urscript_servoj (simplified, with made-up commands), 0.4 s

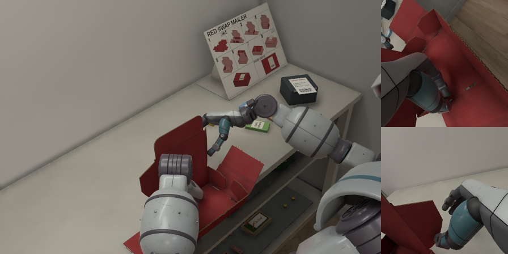R joints 49 26 -15 94 68 -57 27, 786 -110 106, -5 81 -59, 100 6 0, 60, tips 21 18 153, 30 98 154, 6 98 155. L joints 63 36 -47 108 53 -81 -46, 672 122 31, 28 31 -91, -3 95 31, 65, tips 18 -33 155, 29 -51 145, 4 -185 131. Torso joints 444. Base. Camera -90 835 1154, 56 -57 -60, -71 -70 0
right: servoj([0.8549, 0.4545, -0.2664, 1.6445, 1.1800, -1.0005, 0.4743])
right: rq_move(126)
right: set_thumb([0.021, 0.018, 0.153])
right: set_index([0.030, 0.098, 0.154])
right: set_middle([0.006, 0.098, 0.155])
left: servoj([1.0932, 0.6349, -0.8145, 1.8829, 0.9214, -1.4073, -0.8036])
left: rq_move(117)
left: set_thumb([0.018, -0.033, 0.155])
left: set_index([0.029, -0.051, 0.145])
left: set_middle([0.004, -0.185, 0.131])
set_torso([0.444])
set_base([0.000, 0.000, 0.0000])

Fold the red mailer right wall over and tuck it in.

right: servoj([0.7565, 0.5380, -0.2390, 1.9114, 0.8707, -1.0603, 0.7828])
right: rq_move(127)
right: set_thumb([0.021, 0.018, 0.154])
right: set_middle([0.006, 0.099, 0.155])
left: servoj([1.1234, 0.6075, -0.8662, 1.8482, 0.8612, -1.4721, -0.7845])
left: rq_move(148)
left: set_thumb([0.019, -0.046, 0.154])
left: set_index([0.029, -0.042, 0.139])
left: set_middle([0.007, -0.176, 0.140])
set_base([0.000, 0.000, -0.0008])
